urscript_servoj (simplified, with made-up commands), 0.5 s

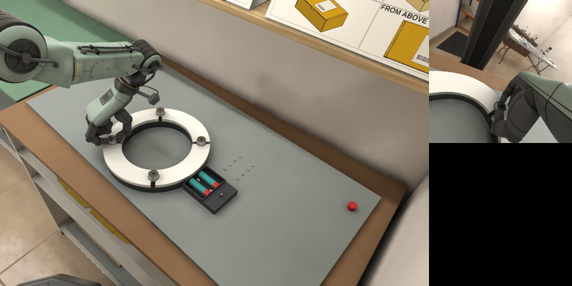R joints -8 29 39 17 -101 -154, 483 96 808, 0 0 -100, -94 34 0, 10, tips 22 35 128, 24 75 130, 8 52 88, -14 48 78. Torso joints 825. Base. Camera 168 -549 1510, 53 45 -72, 68 -73 5
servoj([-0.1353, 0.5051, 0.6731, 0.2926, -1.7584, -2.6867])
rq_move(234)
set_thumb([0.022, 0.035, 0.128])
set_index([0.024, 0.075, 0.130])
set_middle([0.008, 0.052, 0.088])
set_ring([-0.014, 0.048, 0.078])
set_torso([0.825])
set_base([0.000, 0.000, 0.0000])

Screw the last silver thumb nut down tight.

servoj([-0.0082, 0.3441, 0.9427, 0.5264, -1.6669, -2.2189])
rq_move(255)
set_thumb([0.022, 0.040, 0.126])
set_index([0.025, 0.070, 0.128])
set_middle([0.008, 0.052, 0.080])
set_ring([-0.014, 0.049, 0.071])
set_base([0.000, 0.000, 0.0001])
